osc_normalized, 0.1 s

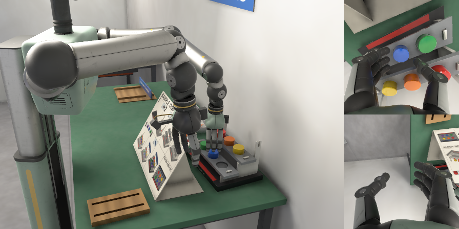R 499 -369 1131, 13 4 -99, -31 95 0, 55, tips 0 -37 145, 23 35 147, 0 36 147, -23 35 146. L 610 20 938, 1 0 -100, 8 100 0, 53, tips 0 36 145, 23 -34 146, 0 -35 147, -23 -34 146. Base. Camera 466 -1142 1617, -2 90 -43, 100 3 1

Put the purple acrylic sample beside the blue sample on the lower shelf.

[0.000, 0.000, 0.000, 0.000, 0.000, 0.000, 0.12, 0.000, 0.000, 0.000, 0.000, 0.000, 0.000, 0.000, 0.000, 0.000, 0.000, 0.000, 0.000, 0.002, -0.005, 0.005, 0.000, 0.000, 0.000, 0.17, 0.000, 0.000, 0.000, 0.000, 0.000, 0.000, 0.000, 0.000, 0.000, 0.000, 0.000, 0.000, 0.000, 0.000, 0.000]
